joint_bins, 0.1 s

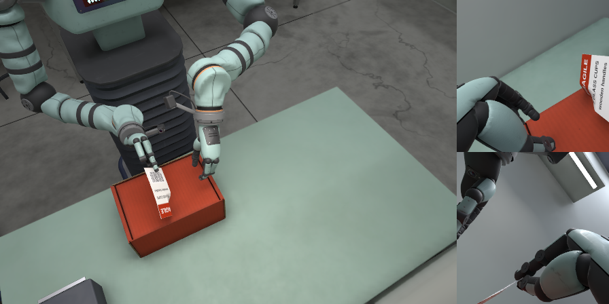R joints 6 12 -38 101 -85 -53 115, 488 -102 189, 95 -7 -31, 31 -2 95, 0, tips 13 35 104, 21 39 104, 5 38 53. L joints 55 26 -50 90 60 -79 89, 536 -10 178, -8 -37 -92, -100 7 5, 15, tips 13 -20 105, 13 -58 105, 6 -37 62. Torso joints 329. Base. Camera 916 -137 800, -51 28 -82, 50 86 -2

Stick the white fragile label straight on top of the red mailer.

128 127 127 127 127 127 128 0 126 128 128 128 130 129 128 128 129 128 128 128 128 128 128 128 45 128 128 128 128 128 128 128 128 128 128 128 128 128
